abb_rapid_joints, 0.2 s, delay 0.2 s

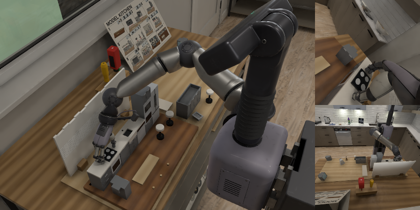R joints 106 28 58 89 -40 -42 -57, 493 27 134, -2 0 -100, 0 100 0, 61, tips 13 3 105, 20 75 105, 5 78 105, -8 34 53. Torso joints 827. Base. Camera -7 504 993, 37 -62 -69, -88 -48 -4
MoveAbsJ [106.1,28.4,58.2,88.6,-40.0,-41.8,-57.5], vmax, fine, tool0;
g_MoveTo 61.2;
Set_thumb [12.6,2.8,104.6];
Set_index [19.9,75.5,105.4];
Set_middle [5.4,77.8,105.4];
Set_ring [-8.3,33.9,53.0];
Set_torso [826.8];
Set_base [0.0,0.0,0.0];

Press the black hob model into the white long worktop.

MoveAbsJ [107.7,28.6,58.5,89.0,-39.5,-42.9,-56.8], vmax, fine, tool0;
g_MoveTo 61.3;
Set_thumb [12.7,2.8,104.6];
Set_index [19.9,75.7,105.3];
Set_middle [5.3,77.7,105.4];
Set_ring [-8.3,33.7,55.1];
Set_base [-0.1,-0.1,0.0];
